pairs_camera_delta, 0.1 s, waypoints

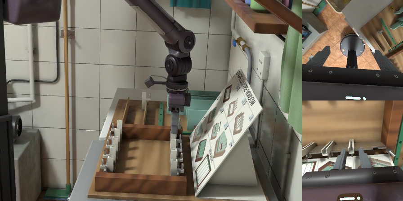R 74 86 1534, -4 95 32, 3 -31 95, 30. L -150 -468 1975, -4 95 32, 68 26 -69, 110. Base. Camera 669, 4 -95 -32

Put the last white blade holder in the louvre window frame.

R: position x=-7 y=-39 z=+22 rotation rx=-0.1 ry=+0.5 rz=+0.0 | L: position x=+0 y=+0 z=-1 rotation rx=+0.0 ry=+0.0 rz=-0.1 | base forward=+0 left=+0 turn_left=+0.0
